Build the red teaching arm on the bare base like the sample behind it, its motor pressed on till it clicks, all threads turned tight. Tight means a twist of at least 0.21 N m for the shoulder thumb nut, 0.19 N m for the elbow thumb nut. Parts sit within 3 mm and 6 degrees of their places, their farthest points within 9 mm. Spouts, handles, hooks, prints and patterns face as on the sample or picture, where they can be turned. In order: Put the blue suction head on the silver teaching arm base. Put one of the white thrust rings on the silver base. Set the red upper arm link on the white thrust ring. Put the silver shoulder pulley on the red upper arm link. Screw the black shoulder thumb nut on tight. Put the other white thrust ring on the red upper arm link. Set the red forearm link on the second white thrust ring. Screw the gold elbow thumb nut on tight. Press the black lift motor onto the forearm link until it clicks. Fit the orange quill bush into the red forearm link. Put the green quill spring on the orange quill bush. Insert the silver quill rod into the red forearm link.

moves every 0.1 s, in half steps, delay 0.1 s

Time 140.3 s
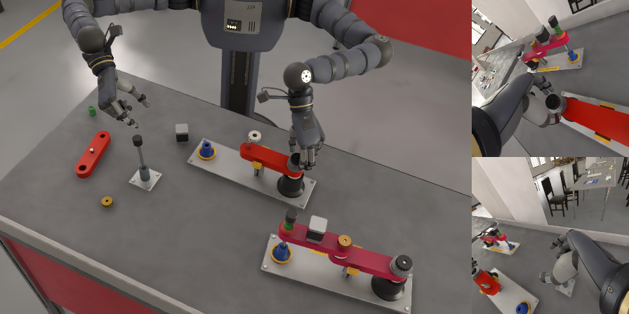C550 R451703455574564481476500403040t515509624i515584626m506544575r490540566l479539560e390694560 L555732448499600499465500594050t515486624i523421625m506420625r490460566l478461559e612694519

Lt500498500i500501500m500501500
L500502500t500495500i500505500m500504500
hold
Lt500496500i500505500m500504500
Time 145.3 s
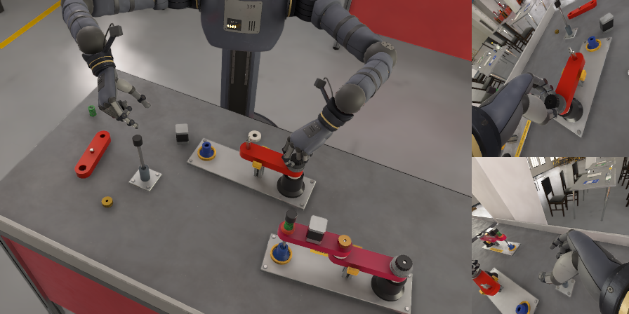C550 R451703455574564481476500403040t515509624i515584626m506544575r490540566l479539560e390694560 L555733449499600500592501539027t514474624i524433625m505432625r490457556l478459551e617702522

L497498502500502500500
hold
hold
L498498501500516500500
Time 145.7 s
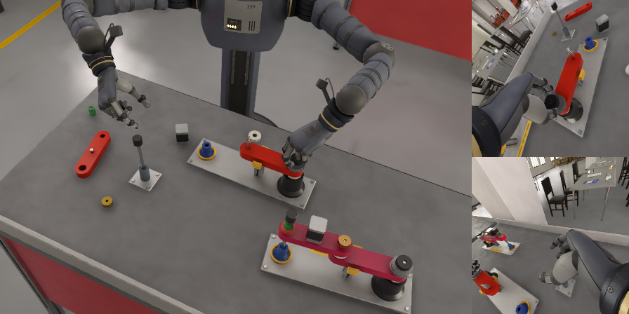C550 R451703455574564481476500403040t515509624i515584626m506544575r490540566l479539560e390694560 L555733449499600500592501538027t514474624i524433625m505432625r490457556l478459551e617702522

L499498503500532500500
L499498503500536500500
L498498501500534500500
L498498501500522500500
